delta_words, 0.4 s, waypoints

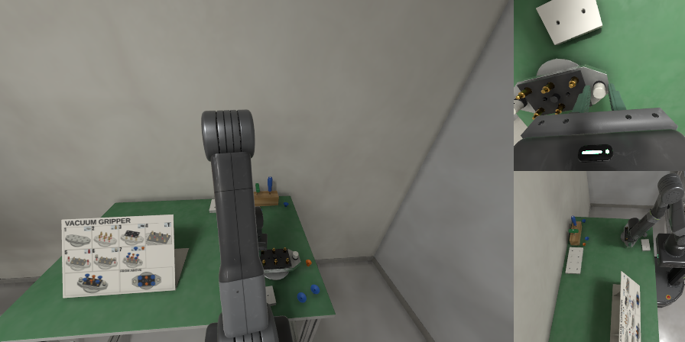R -14 678 463, 0 100 0, -100 0 7, 32. Base. Camera 1601, 0 49 87, 100 0 0

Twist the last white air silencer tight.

R right 0 ccw 2 close 14 B500500500
